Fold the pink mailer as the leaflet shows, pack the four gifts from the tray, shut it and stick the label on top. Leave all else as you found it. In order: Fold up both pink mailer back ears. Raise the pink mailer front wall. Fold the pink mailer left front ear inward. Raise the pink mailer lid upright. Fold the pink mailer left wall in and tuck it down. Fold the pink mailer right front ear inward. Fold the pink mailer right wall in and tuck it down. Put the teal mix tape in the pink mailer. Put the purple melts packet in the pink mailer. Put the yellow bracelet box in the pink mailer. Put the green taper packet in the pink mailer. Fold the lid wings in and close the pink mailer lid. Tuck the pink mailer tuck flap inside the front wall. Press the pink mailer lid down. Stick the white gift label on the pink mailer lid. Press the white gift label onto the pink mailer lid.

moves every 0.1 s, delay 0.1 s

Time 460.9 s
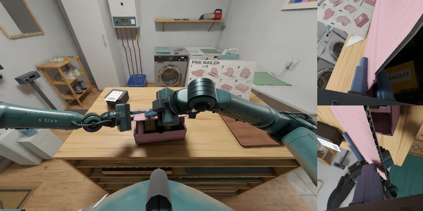C540 R493575319433566533507551414000e600565297 L489593340581531550504582443009e388535282 E500540

R500533496
R501533503
R500529508
R500526514
R500524519 L501496501499499498500
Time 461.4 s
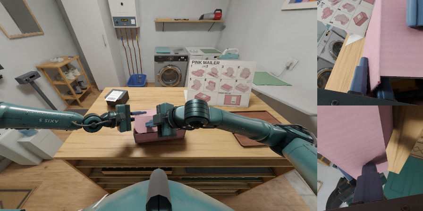C540 R493588320432565534507551414000e602573293 L489594340580532550503582443010e388535282 E500540

R500519522
R500513521 L502497497500501498500
R500511511 L502501495504501499500e495512496
R501512500 L501505493508501500500e495516496
R502512494 L501507493510501500500e495518496
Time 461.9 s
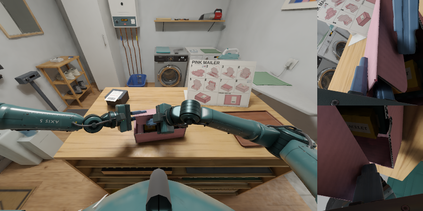C540 R492595327432566533507550414000e601575292 L489593340580529552504585447009e388536282 E500540

R502510493 L501508493510501500500e496519497
R501505493 L501509493509501500500e497519496
R501500492 L501509494509501500500e498518497
R501498492 L501510495509500501500e499517498
R503496491 L501509495508500501500e499517497
